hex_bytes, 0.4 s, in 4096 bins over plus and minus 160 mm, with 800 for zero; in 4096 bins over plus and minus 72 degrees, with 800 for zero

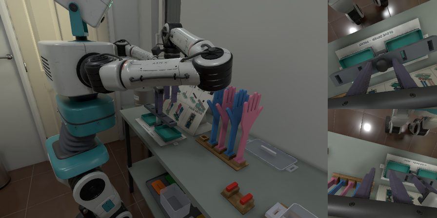R 32 236 675, -1 100 -1, -59 0 81, 38. L -24 372 865, -1 100 0, -31 0 95, 54. Base. Camera 497, 1 39 92, 100 -2 0

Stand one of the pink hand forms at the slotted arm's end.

7265BA7667FD758825B3C7FA82F6C18007FE7F4944800800800
